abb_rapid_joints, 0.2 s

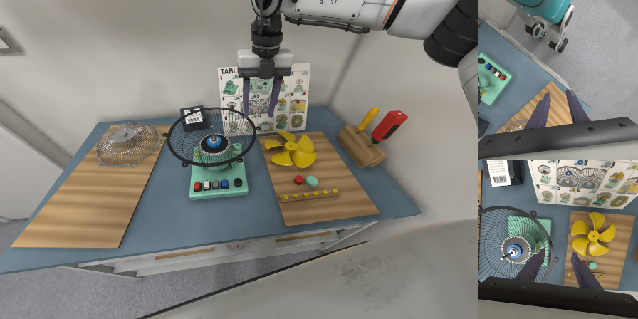R joints 113 30 -108 74 -70 90 53, 547 -195 245, 1 0 -100, -21 -98 0, 66. L joints 142 75 -108 125 120 -108 93, 300 320 313, 0 0 -100, -64 77 0, 40. Torso joints 388. Base. Head -15 50. Camera 144 -20 533, 62 -17 -76, -27 -96 0
T_ROB_R: MoveAbsJ [113.2,30.0,-107.9,74.5,-69.5,89.6,53.4], vmax, fine, tool0;
T_ROB_R: g_MoveTo 66.5;
T_ROB_L: MoveAbsJ [142.1,74.8,-108.3,125.1,120.0,-108.0,92.9], vmax, fine, tool0;
T_ROB_L: g_MoveTo 40.1;
Set_torso [388.4];
Set_base [0.0,0.0,0.0];
Set_head [-15.5,49.8];

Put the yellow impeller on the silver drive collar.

T_ROB_R: MoveAbsJ [112.0,37.8,-108.8,76.0,-72.4,89.2,45.9], vmax, fine, tool0;
T_ROB_L: MoveAbsJ [142.1,74.7,-108.3,125.2,120.0,-108.1,93.0], vmax, fine, tool0;
Set_base [0.1,0.0,0.0];
Set_head [-15.4,49.7];
